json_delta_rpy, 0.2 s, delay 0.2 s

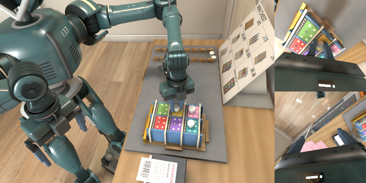R 373 -195 257, 0 0 -100, 0 100 0, 110. L 481 182 101, 0 0 -100, 61 80 0, 24. Base. Camera 749 -303 706, -50 54 -68, 79 60 -11

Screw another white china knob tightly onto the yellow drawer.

{"left": {"position": {"x": -0.4, "y": -0.6, "z": 0.0}, "rotation": {"roll": 0.0, "pitch": 0.0, "yaw": -0.1}, "grip": 0.12}}
